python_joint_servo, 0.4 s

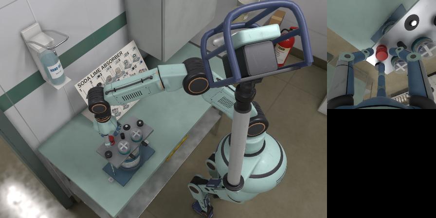R joints -48 32 68 -7 74 -146, 393 426 251, 0 0 -100, -97 -26 0, 42, tips 0 -29 146, 25 14 147, -25 15 147. Torso joints 247. Base. Camera -167 767 1283, 37 -47 -80, -78 -62 0
arm.servo_j([-0.837, 0.550, 1.195, -0.129, 1.293, -2.539])
arm.gripper.move(0.042)
arm.move_thumb(0.000, -0.029, 0.146)
arm.move_index(0.025, 0.014, 0.147)
arm.move_middle(-0.025, 0.015, 0.147)
torso.move(0.247)
base.move(0.000, 0.000, 0.000)

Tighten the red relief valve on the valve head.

arm.servo_j([-0.834, 0.554, 1.216, -0.129, 1.265, -2.899])
arm.gripper.move(0.033)
arm.move_thumb(0.000, -0.025, 0.146)
arm.move_index(0.020, 0.011, 0.147)
arm.move_middle(-0.021, 0.012, 0.147)
